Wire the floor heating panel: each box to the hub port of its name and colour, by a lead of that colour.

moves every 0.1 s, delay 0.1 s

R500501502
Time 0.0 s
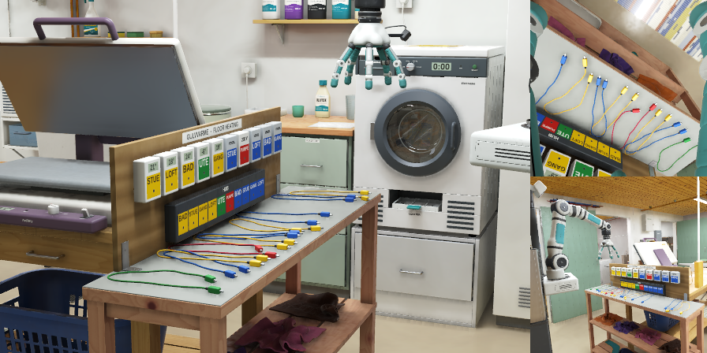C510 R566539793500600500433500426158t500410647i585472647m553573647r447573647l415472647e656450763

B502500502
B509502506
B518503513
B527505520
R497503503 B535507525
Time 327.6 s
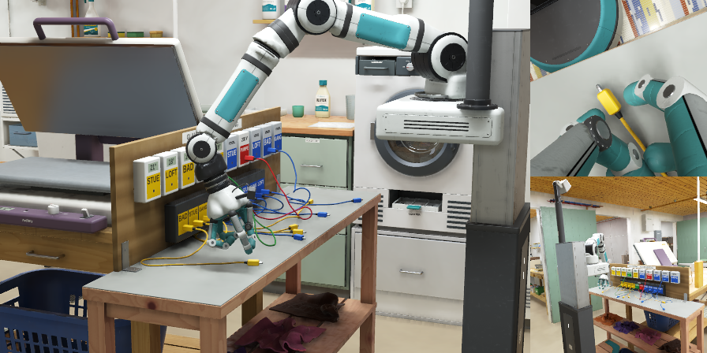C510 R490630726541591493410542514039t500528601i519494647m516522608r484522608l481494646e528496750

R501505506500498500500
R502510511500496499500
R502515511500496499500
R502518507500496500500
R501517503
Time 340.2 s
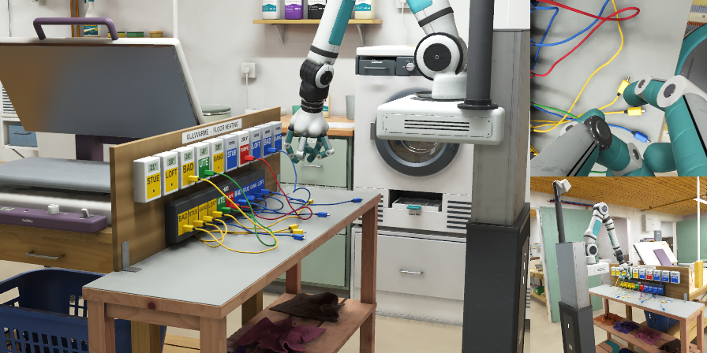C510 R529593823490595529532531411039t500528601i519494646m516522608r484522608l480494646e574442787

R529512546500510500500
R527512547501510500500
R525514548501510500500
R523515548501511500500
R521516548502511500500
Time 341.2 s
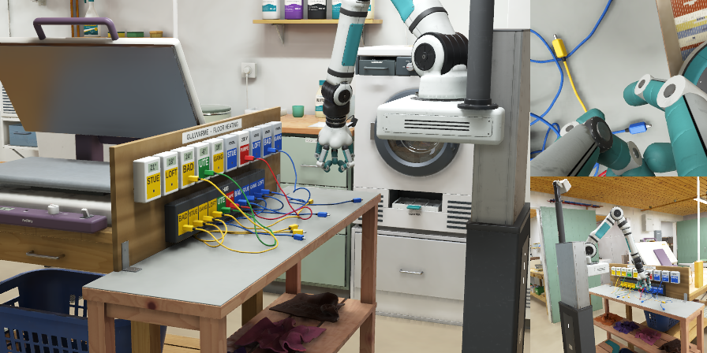C510 R552610875502594533494533406039t500528601i519494646m516522608r484522608l480494646e574456821

R497528543504517499500
R489529537505518499500
R482527526505517499500
R477523516505514499500
R474518508503508499500
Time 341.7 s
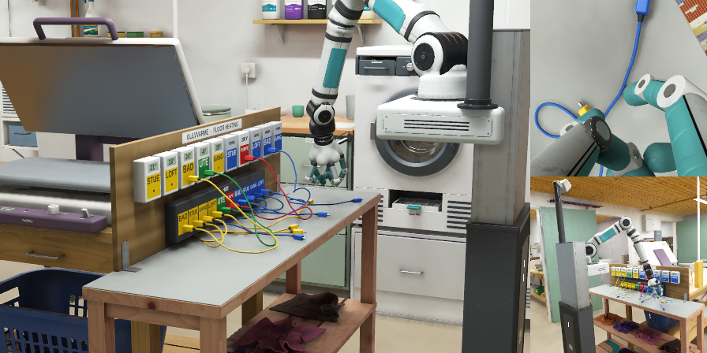C510 R548624894515592537467540415039t500528600i519494646m516522608r484522608l480494646e566474835

R474514503
R478509500501501500500
R482505499
R490503499
hold
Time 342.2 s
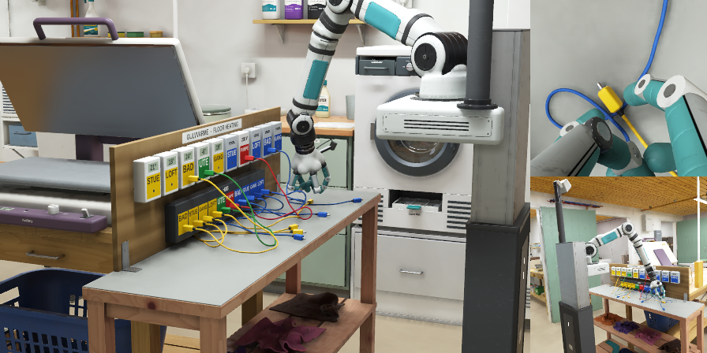C510 R536630896518591538462542418039t500528601i519494646m516522608r484522608l480494646e557484835

hold
R501500499
hold
hold
R500501499
R500500498
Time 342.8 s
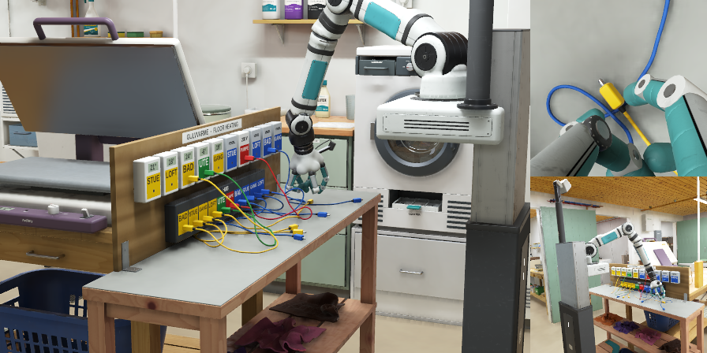C510 R536630896518591538462542418039t500528600i519494646m516522608r484522608l480494646e557484835

hold
hold
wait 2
R498507503500496500500
R496513506500492500500
R497517505500492500500
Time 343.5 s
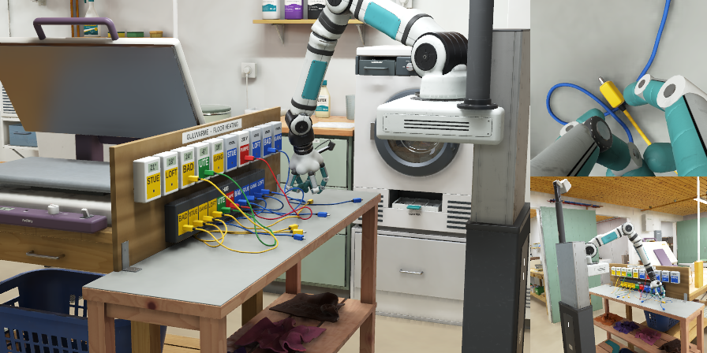C510 R535630896517591539464542417039t500528600i519494646m516522608r484522608l480494646e556485835

R499517502500494501500
R500516500
R500511500
R501507499
R501503499
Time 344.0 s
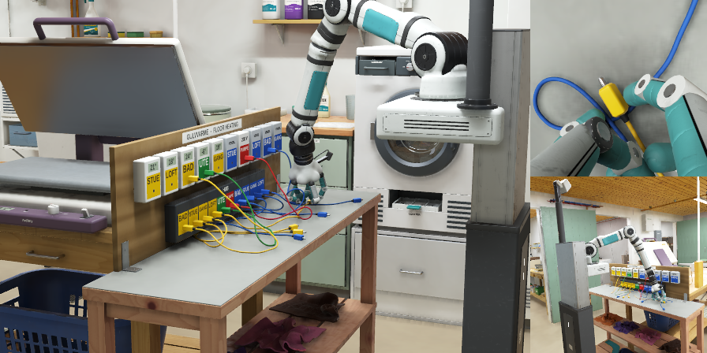C510 R534638897513591540471542414039t500528601i519494646m516522608r484522608l481494646e555491838

hold
hold
Ri492503499l509503499
Ri484505491l515505492
Ri484505490l516506490
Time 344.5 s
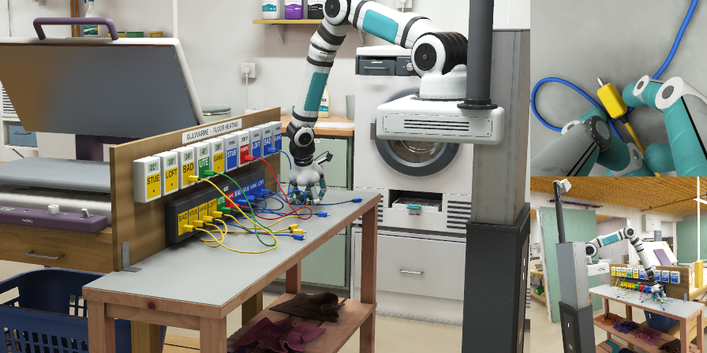C510 R534639897513591540471542414039t500528600i516495646m516522608r484522608l485494646e555491838

Ri484505490l516506490
Ri484503489l516504489
Ri483501489l516502489
hold
Ri484500490
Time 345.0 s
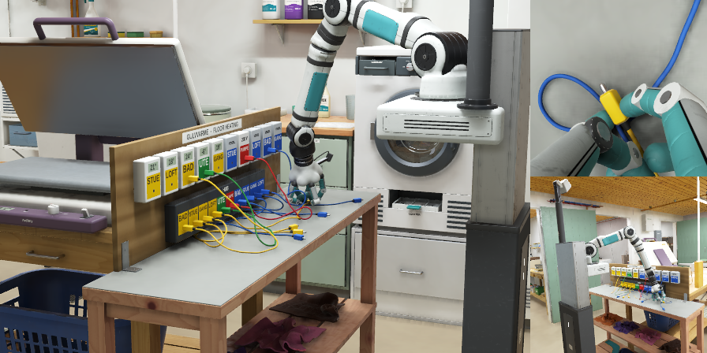C510 R534639897513591540471542414039t500528600i512499643m516522608r484522608l488499643e555492838

Rl516501490
hold
hold
R502495499
R504489498
R508485497
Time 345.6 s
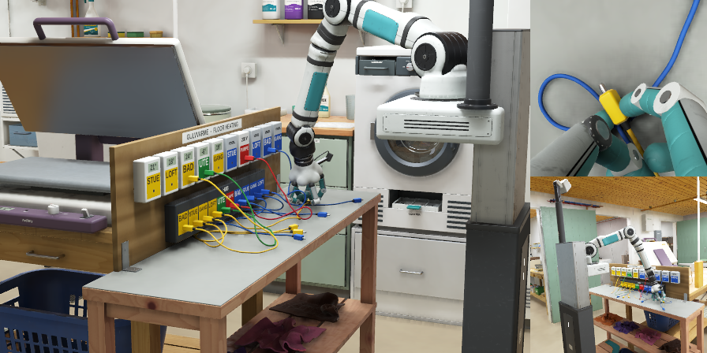C510 R534638897513591540471542414039t500528600i512498643m516522608r484522608l488498643e556491837

R512485495
R513488495
R512492495
R507496497
hold
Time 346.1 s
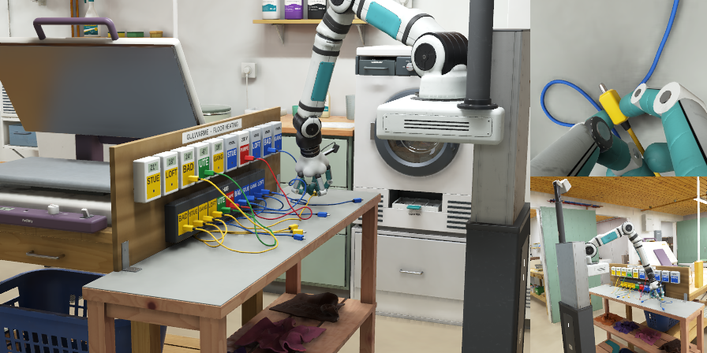C510 R540631895513591540471542414039t500528600i512498643m516522608r484522608l488498643e559483836

R501501499
hold
hold
hold
hold
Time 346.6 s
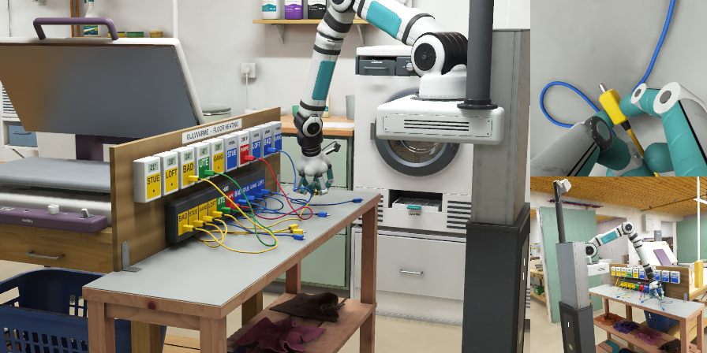C510 R540631895513591540471542414039t500528601i512498643m516522608r484522608l488498643e559483836

hold
R509497496
R518494492
R526489490
R530485487
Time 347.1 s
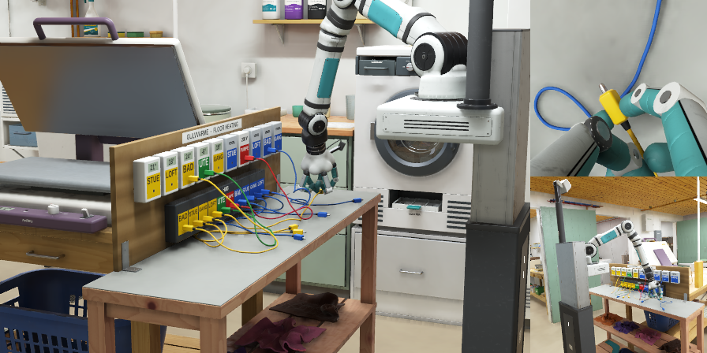C510 R545629893513591540471542414039t500528600i512498643m516522608r484522608l488498643e561480836

R532479480
R531474472
R525473463
R516475456
R508479451
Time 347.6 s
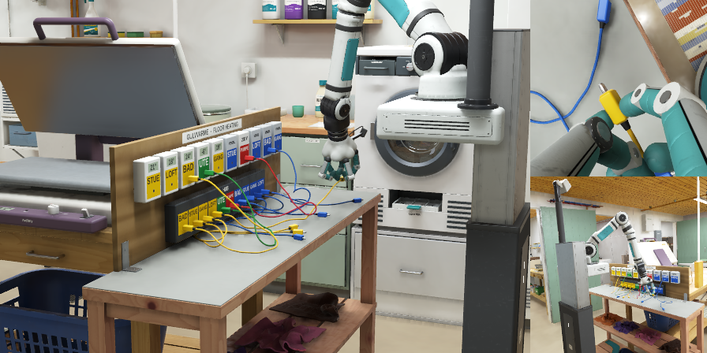C510 R559616879513591540471542414039t500528601i512498643m516522608r484522608l488498643e570465829

R503482449
R499485448
R496488448
R493491447
R490494447
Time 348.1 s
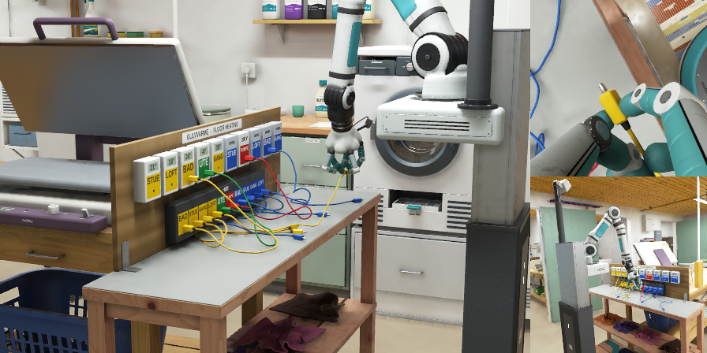C510 R559607852513591540471542414039t500528600i512498643m516522608r484522608l488498643e569453812

R488497448
R486499448
R484501448
R482501449499499500500
R482502450500494499500
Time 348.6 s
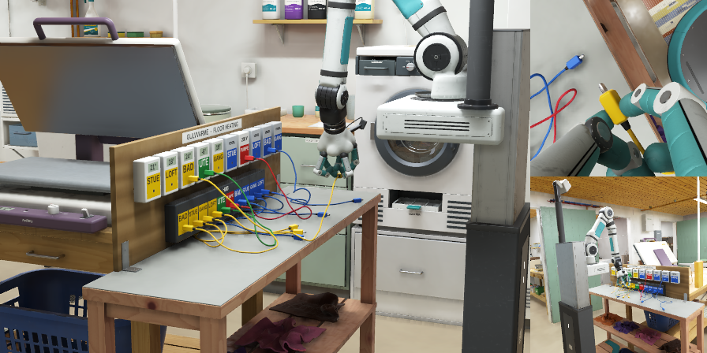C510 R551605824513590541472543414039t500528600i512498643m516522608r484522608l488498643e563449793

R481502450500489498500
R481502450500487498500
R481502450501487498500
R481502449501487498500
R481501449501486498500
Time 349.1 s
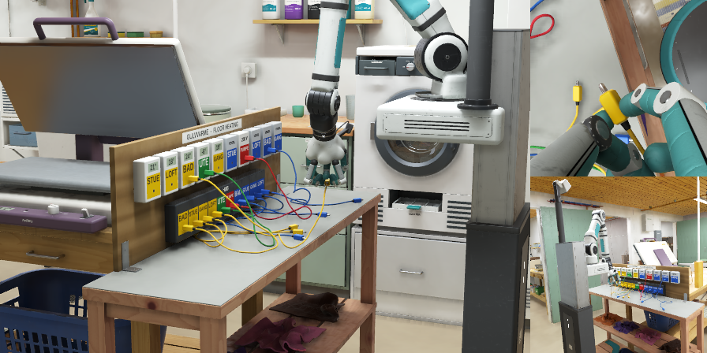C510 R540605797508589545491546412039t500528600i512498643m516522608r484522608l488498643e557450772

R481500450501486498500
R482499450501486498500
R481498451501485498500
R479497452501485498500
R475497454501485499500
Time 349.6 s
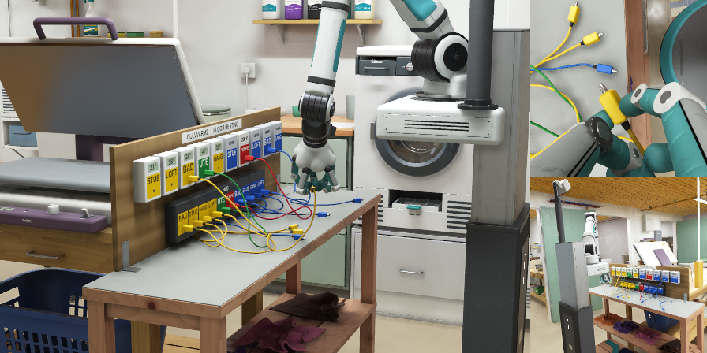C510 R529604770499587549516548414039t500528600i512498643m516522608r484522608l488498643e558453753

R471496456502484499500
R467496460503483498500
R463495464503483499500
R459495469502483499500
R456494474502482499500
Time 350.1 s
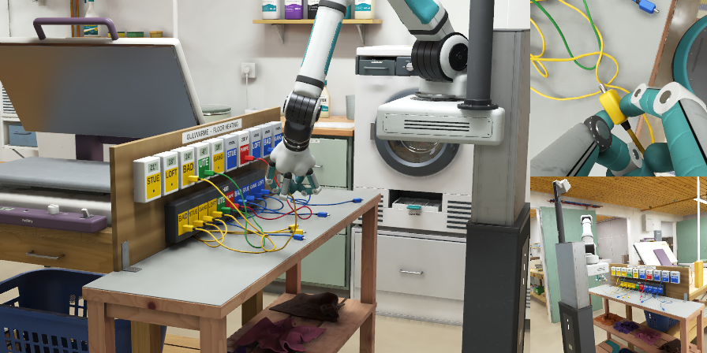C510 R511601748486585551542552426039t500528601i512498643m516522608r484522608l488498643e559457742

R454494482503481500500
R452494490503481500500
R451495499504481500500
R451495507504481501500
R453496515503482501500
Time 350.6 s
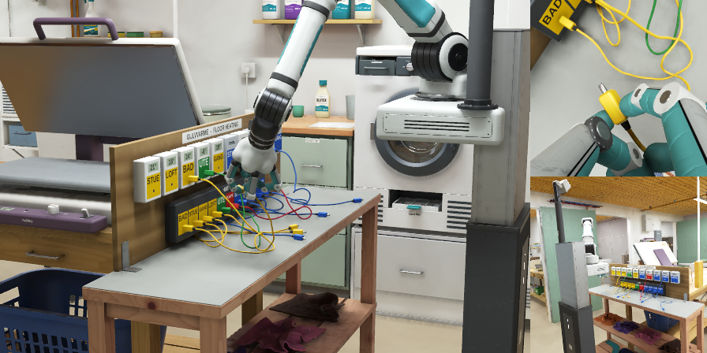C510 R485598741470582549566555448039t500528600i512498643m516522608r484522608l488498643e554462740

R455496519502483501500
R460498520502485501500
R465499518502487502500
R471499515502490502500
R476499512502492501500
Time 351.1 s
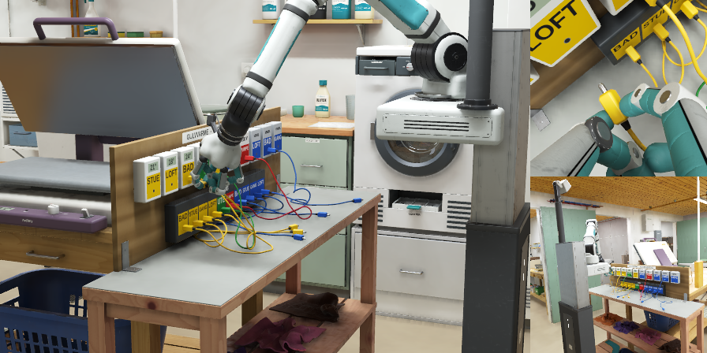C510 R462596750457580542576557470039t500528601i512498643m516522608r484522608l488498643e547466747

R482500509501494501500
R487500508501495501500
R493500505
hold
hold
